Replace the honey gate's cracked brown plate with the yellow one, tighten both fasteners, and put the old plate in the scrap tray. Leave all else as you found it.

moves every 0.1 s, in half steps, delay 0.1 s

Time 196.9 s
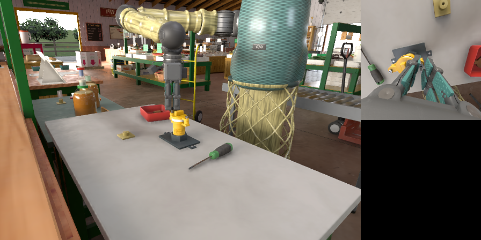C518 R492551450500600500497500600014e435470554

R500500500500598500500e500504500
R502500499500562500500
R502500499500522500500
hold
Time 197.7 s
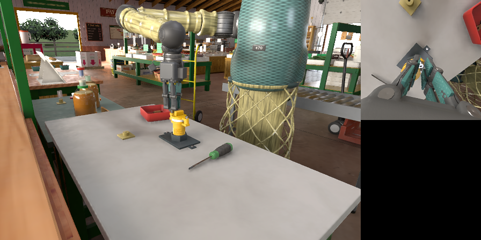C518 R492550450500600500539500592014e435470554

R503492501500408500500
R502500499500420500500e500498500
R501498497500458500500
R500500500
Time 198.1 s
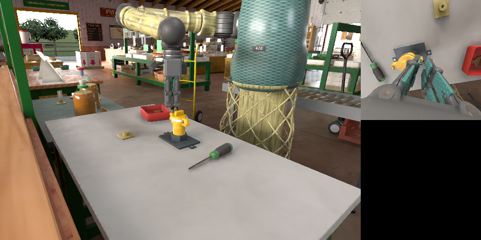C518 R492548450500600500482500598014e435469554

hold
R502500499500498500500
R502498499500476500500
R501498502500444500500e499500503
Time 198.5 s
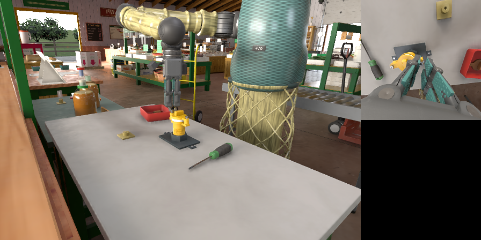C518 R492548450500600500478500598014e435469554

R501498502500420500500
R501500502500406500500e500502500
R502498499498400501500
R502500499498400501500e500502500
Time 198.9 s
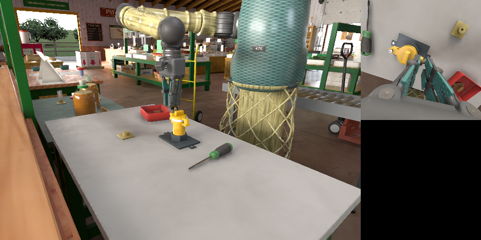C518 R492548450500600500426500567014e435469554

R502500499501400502500
R500500500501400502500e501502497
R502498499500400500500
R501500502500400500500e499500503
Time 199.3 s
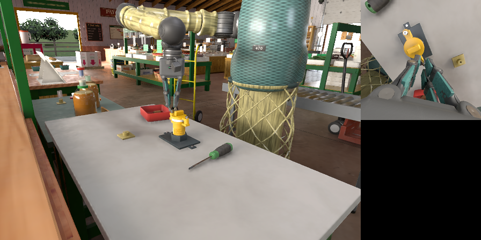C518 R492548450500600500400500498014e435468554

R500498500498400501500e499504503
R502500499500400500500
R502500499500400500500e500498500
R502500499500400500500e501504497
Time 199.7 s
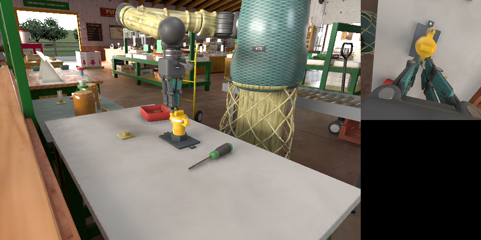C518 R492548450500600500428500431014e435468554

R501500502500400500500
R500498500498398501500e499498503
R501500502498400501500
R502498499500400500500e500500500
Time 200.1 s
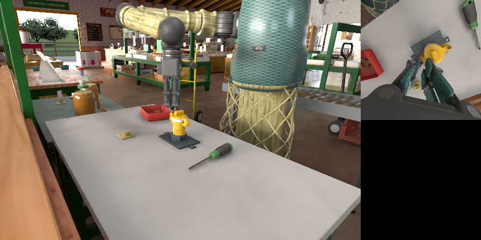C518 R492548450500600500495500400014e435468554

R502498499501400502500e501502497
R502502499501400502500
R500500500500400500500e500500500
R500498500500398500500e497504506
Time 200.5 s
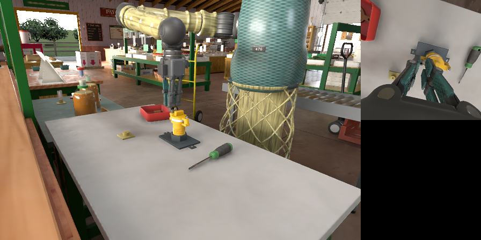C518 R492548450500600500564500423014e435468554

R501500502500400500500
R503510501500422500500e501504497
R502520499500456500500e498512501
R500520500500480500500
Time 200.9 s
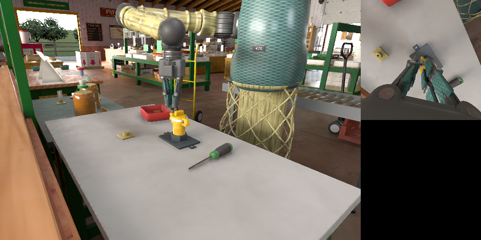C518 R492550450500600500597500476014e435469554

hold
hold
hold
R502500499
hold
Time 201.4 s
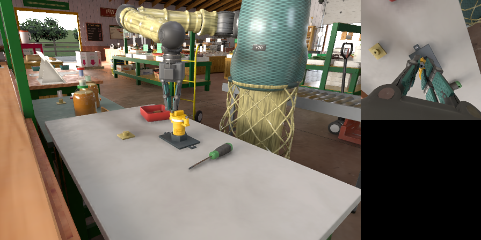C518 R492551450500600500598500481014e435470554

R500500500500530500500
R501500502500574500500e499502503
R503500501500598500500
R502500499500604500500e500502500
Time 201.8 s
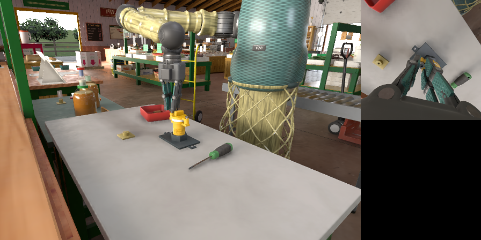C518 R492552450500600500586500449014e435470554

R502500499500604500500e500506500
R501500497500606500500
R501500497500606500500e501502497
R501500497500608500500
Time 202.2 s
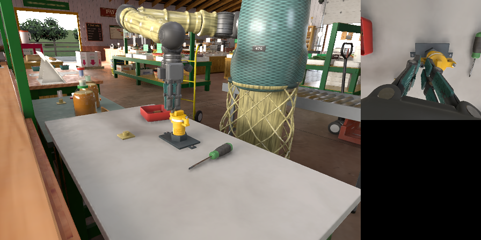C518 R492552451500600500526500403013e435470554

R500500496500596500500e501504497
R498500496500570500500
R500500500500496500500
hold
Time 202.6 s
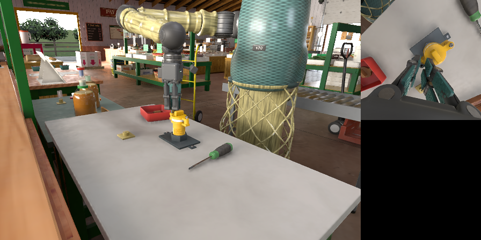C518 R492552451500600500473500404014e435471554

hold
hold
hold
R502500499500492500505
R500498500500480500506e500504500
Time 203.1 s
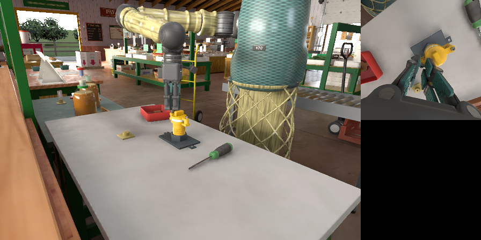C518 R492552451500600500484500401014e435470554

R500496500500472500500
R500496500500468500500
R502496499500478500500
hold
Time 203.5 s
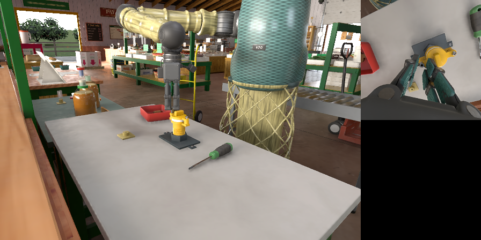C518 R492551451500600500502500400020e435469554

hold
hold
R503480501
R504462498499500503506e498488505
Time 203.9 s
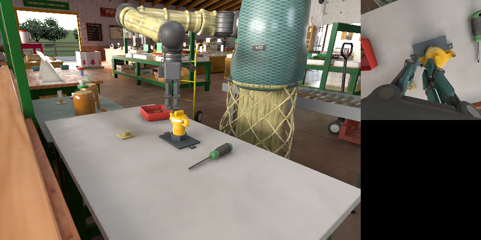C518 R492551451500600500506500400020e435469554

R512458489498496505500
R524470478500490509518
R542484459500482516500
R558498443496476523515e535484413
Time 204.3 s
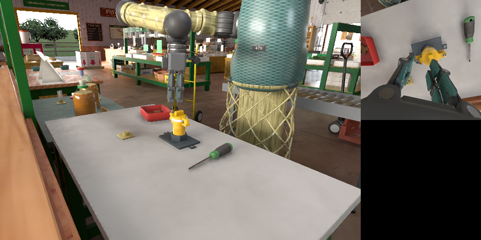C518 R495543447495600500511500401040e436466551

R571508434493470529500e547490395
R576520431492466532507e554490391
R576534431489464534500e560496392
R574546435486464533500e562506400
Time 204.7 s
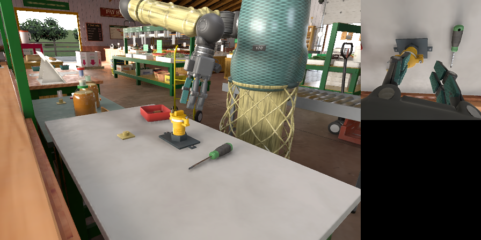C518 R510546433475596491534500406058e446462529

R569554442484466529500e560510413
R562554446485468526500e556512424
R553548455485472522500e547516440
R545544462485476519500e541520450
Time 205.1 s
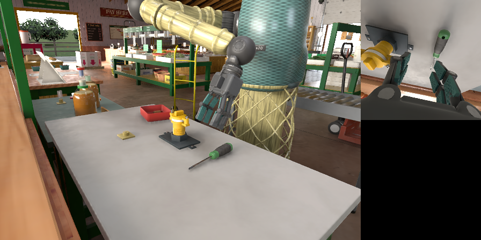C518 R524557420460588474555501417058e459464510

R535536472487482514500e529518466
R527530478490486510500e524516473
R514518488494490506500
R504504495
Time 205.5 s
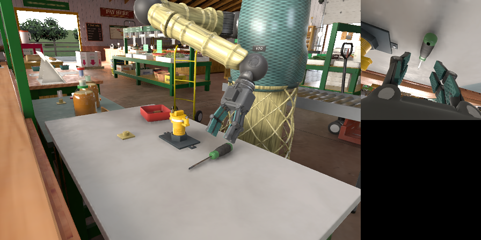C518 R531564415455581462565500424058e467468501

hold
hold
hold
hold
R501522502500498500491
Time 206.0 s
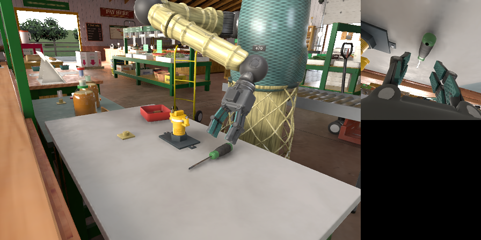C518 R531565414456581461566500425058e467468500

R504542503500498500487e503528496
R504546503
R503536501
R502518499
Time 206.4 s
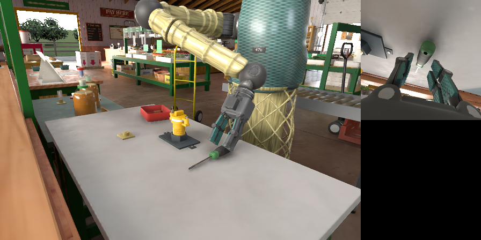C518 R531572415456581461567500426045e468473499

hold
R500500500
hold
hold
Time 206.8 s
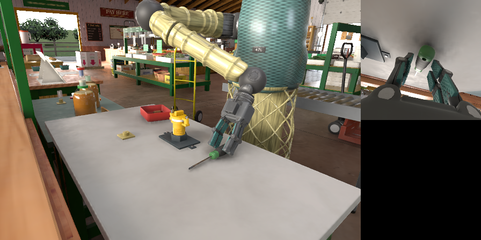C518 R532574415456581460567500426045e468474499

hold
R500502500
R500506500
R500508500
R500510500
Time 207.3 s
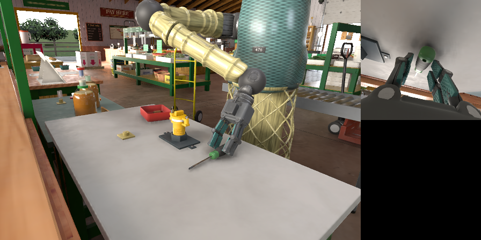C518 R531575415456581460567500426045e468474499

R500510500
R500500500
hold
R500500500
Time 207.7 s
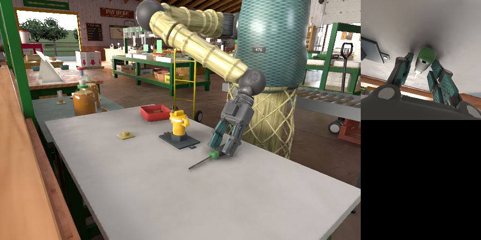C518 R531575415456581460567500426045e469474498

hold
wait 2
R500498500
R500496500500500500475
hold
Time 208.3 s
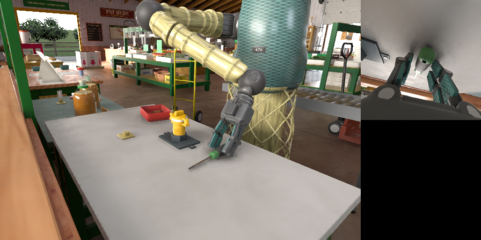C518 R531575415456581460567500426045e469474499

hold
hold
hold
hold
R500484500
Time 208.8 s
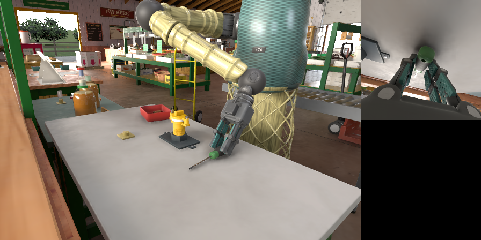C518 R531575415456581460567500426030e469473499

R500470500
R503464501e496480505
R501464502502500499500e491484509
R491460505504504495500e486480517
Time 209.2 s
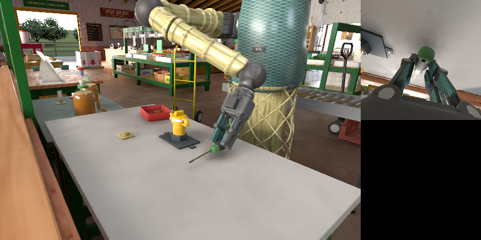C518 R531569415456581461567500426030e468470499

R481456511507512492500e482480521
R462450518512522484500e469478535
R445452525517528477500e455482552
R433452532520534471500e447484565
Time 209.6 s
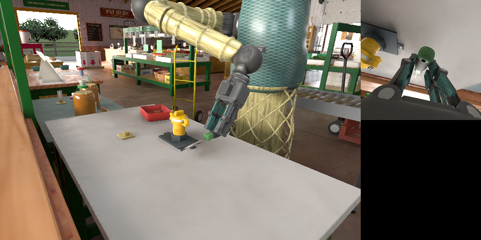C518 R526559418460587471558500419030e463466505

R429446536520538466500e443492574
R427444537517540464500e445496578
R426446540516542462500e444500585
R424450544512542459500e442510595
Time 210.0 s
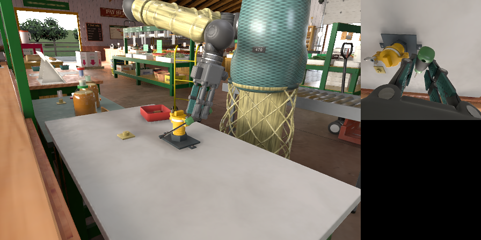C518 R510548426479597492533500406030e452464520

R422456545509542459500e446514598
R418462547507542458500e448518606
R421468547502542458500e453522610
R420474550499542457500e457528617
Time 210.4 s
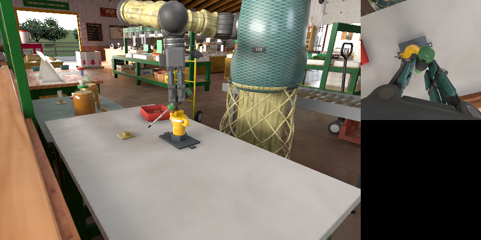C518 R494539435509600500502500400030e440466541

R420480550496542459500e463532620
R420488550492540461500e469536619
R424494548491538462500e476536623
R426498547487538464500e482528621
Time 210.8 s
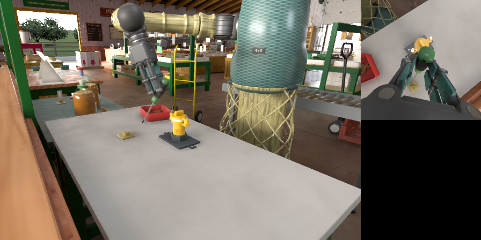C518 R477535446537592489472500404030e432473567

R428504548485538465500e490530619
R429502545483536468500e496528618
R434508543482534471500e502530608
R444510535484530475500e505522593
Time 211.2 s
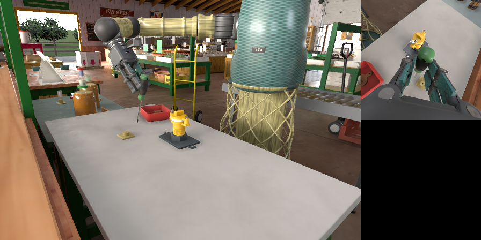C518 R461536456553578466446500416030e430479593

R453508530485524481500
R462506523488520486500
R473502517490514490500
R487504509494508494500
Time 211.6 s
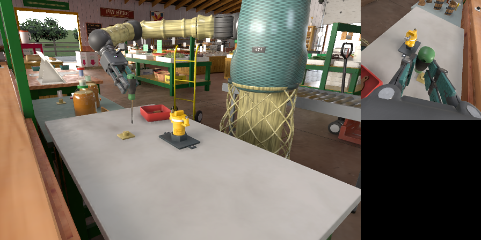C518 R451537462555566449432500426030e431482609

R496500502
hold
hold
hold
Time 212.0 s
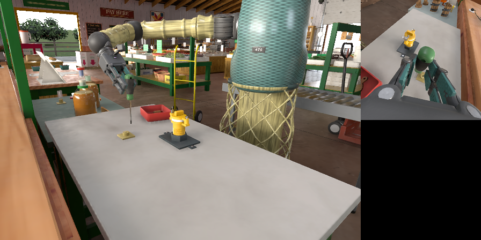C518 R450538463555564447431500428030e431483612

hold
R497500486
R491502471
R488504466
R489504467
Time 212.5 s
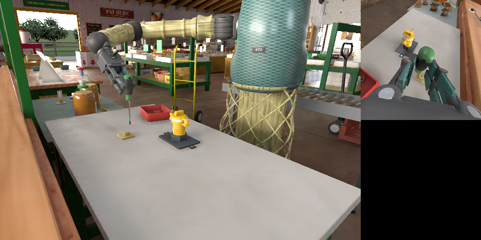C518 R449538460556564447431500428030e431483609

R491506471
R495512473
R499520482
R504522491
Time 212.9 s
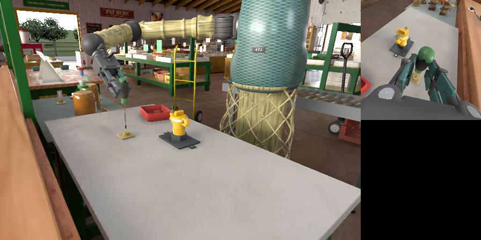C518 R447540454556564447431500428030e430484602

R504512498
hold
hold
R503500501
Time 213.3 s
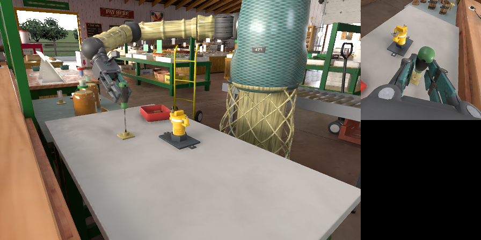C518 R447543452555564447431500428030e430485601

R501504502
R500508500
R502508499
R502506499
